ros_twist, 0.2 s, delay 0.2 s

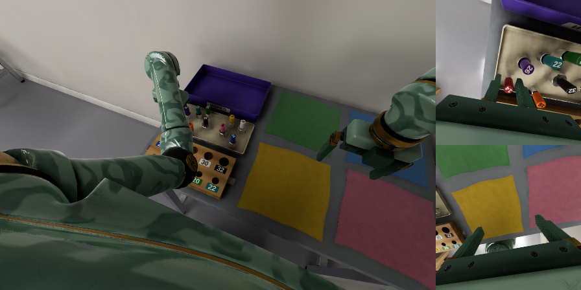R 412 -181 182, 0 0 -100, -1 -100 0, 110. L 473 342 45, -1 0 -100, 0 -100 0, 31. Base. Camera 122 26 578, 48 20 -86, 39 -92 0

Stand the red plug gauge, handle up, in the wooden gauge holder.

right_twist: {linear: {x: 0.000, y: 0.000, z: 0.000}, angular: {x: 0.00, y: 0.00, z: 0.00}}
right_gripper: {position: 0.110}
left_twist: {linear: {x: 0.000, y: 0.000, z: 0.000}, angular: {x: 0.00, y: 0.00, z: 0.00}}
left_gripper: {position: 0.025}
cmd_vel: {linear: {x: 0.000, y: 0.000}, angular: {z: 0.00}}
